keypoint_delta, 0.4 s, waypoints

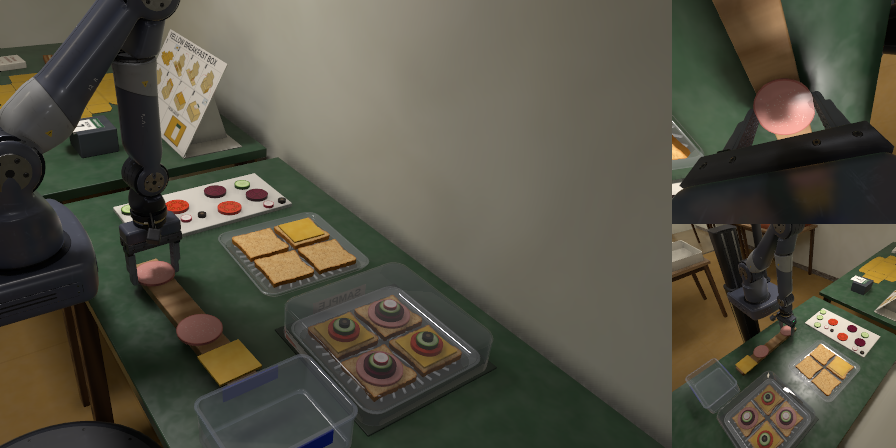R -328 769 1059, 0 100 0, -80 -1 -61, 78. Base. Camera 1599, 3 51 86, 100 -6 0

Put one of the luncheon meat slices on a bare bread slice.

R500503500492501493508501505 B500500500
